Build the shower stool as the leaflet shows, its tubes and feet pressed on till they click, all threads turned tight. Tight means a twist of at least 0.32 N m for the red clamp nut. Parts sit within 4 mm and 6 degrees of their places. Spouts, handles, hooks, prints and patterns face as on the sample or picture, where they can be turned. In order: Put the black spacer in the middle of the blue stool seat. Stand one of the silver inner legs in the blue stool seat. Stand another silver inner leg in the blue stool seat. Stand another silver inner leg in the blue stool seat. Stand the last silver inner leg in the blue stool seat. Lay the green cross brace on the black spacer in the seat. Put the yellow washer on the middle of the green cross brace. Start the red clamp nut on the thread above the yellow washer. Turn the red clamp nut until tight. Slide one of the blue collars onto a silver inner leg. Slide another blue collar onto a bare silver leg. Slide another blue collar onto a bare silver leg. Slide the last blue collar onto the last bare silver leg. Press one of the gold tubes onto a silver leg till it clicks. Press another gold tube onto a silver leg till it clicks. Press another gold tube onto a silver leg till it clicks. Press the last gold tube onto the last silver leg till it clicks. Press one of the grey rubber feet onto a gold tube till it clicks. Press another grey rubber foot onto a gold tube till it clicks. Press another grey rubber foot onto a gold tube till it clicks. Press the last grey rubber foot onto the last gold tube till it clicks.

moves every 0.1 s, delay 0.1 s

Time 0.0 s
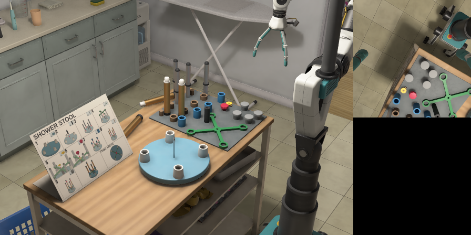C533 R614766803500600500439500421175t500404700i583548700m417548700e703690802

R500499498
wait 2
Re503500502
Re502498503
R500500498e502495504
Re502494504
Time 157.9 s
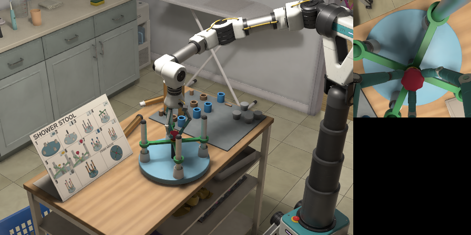C533 R494808698499600500404499529033t500478698i521512699m480512699e549721768

R501498500499568500500t500529489i462478482m538478482
R501498500499568500500t500528490i463479483m537479483e502507499
R502498500500568500500t500525491i466481485m534480485
R502498500500568500500t500529489i462479482m537478482
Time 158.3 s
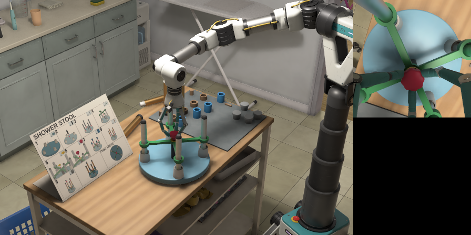C533 R494808698500600500454500589033t500478698i521512699m480512698e550723768

R502498501500568500500t500523493i469482487m531482487
R502498501500568500500
R502498501500568501500t500527491i464480484m535480484
R502498500500568501500t500531488i460479481m538478481
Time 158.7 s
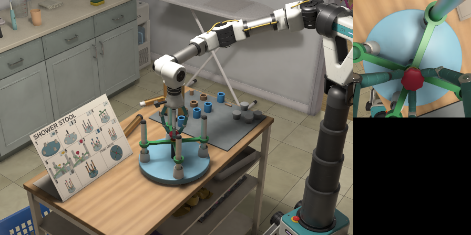C533 R494808698500600500531500595033t500478698i521511699m480512698e550724768

R502498500500568500500t500533487i457477479m541476479
R502498501500568500500
R503498501500568500500i458477479
R503498501500568501500
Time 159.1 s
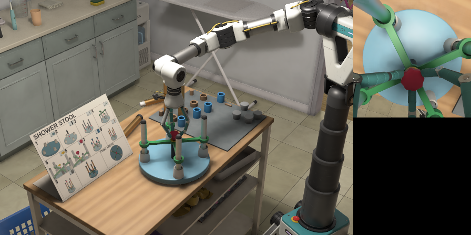C533 R494808698500600500590500543033t500478698i520512699m480511698e550725768

R503498500500568500500
R503498500500568500500
R503498500500568500500
R503498500500568501500
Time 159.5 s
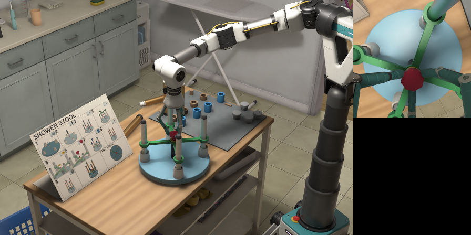C533 R494808698500600500597500475033t500478698i520512699m480511698e551726768

R503498500500568501500
R503498500500568500500
R503498499499568500500
R503498499499568500500
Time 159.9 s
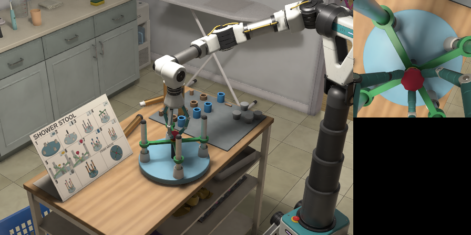C533 R494808699500600500540500408033t500478698i520512699m480512698e551728767

R503498499500568500500e503509496
R503498499500565500500
R503498499500546500500
hold
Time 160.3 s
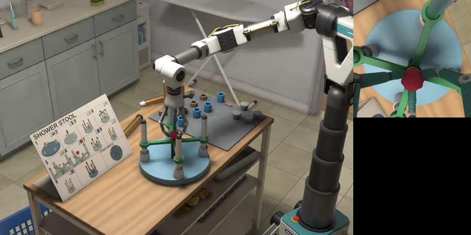C533 R494808699500600500474500403033t500478698i520512699m480512698e552730767

hold
R502498499500502500500t500532488i458476479m543477479
hold
hold
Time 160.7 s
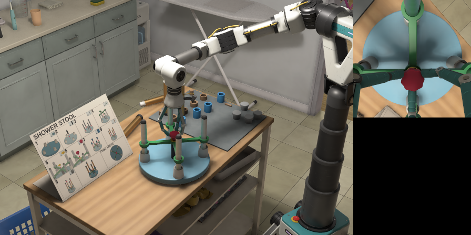C533 R494808699500600500462500408035t500477698i521512699m479512699e552731767

Rt500516495i478487492m523487492
Rt500500499i499500500m500500501
Rt500499500i501501500m499500500
Rt500499500i501501500m499501500
Rt500499500i501501500m499501499
Rt500499500i502501500
Rt500495500i504502500m496503500
Rt500494501
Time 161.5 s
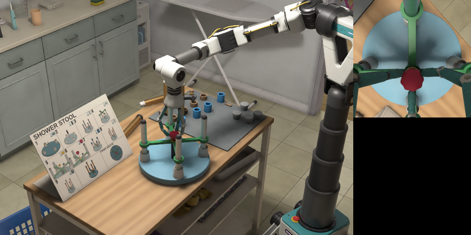C533 R494808698500600500462500408042t500473698i524514699m476514699e552731767

Rt500496501i503502500
hold
R502498500501488500500
R502498500501467500500t500499500
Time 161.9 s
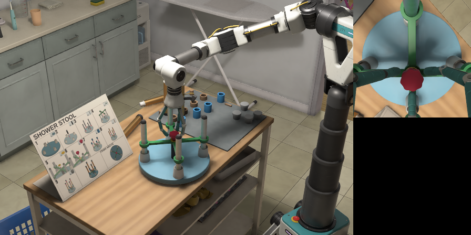C533 R494808698500600500465500406050t500469699i527516699m473516699e552731767

R502498500500448500500
R501499500500437500500
R501499500500434501500
R501498500500433501500
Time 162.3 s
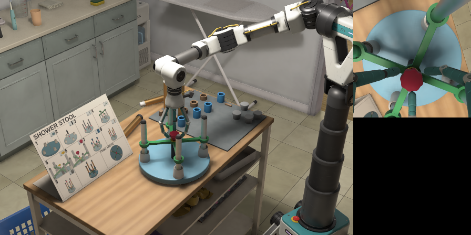C533 R494808699500600500530500405050t500468699i527516699m473516699e552729767

R502498500500432500500
R502498500501432500500
R502499500501432500500
R501498499500432500500
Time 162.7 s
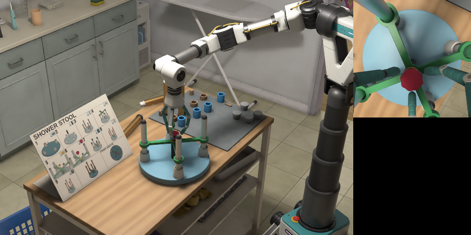C533 R494808699500600500589501455050t500468699i527516699m473516699e551727768

R501498499500432500500
R502498500500432500500
R502499500500432500500
R502499500500432500500
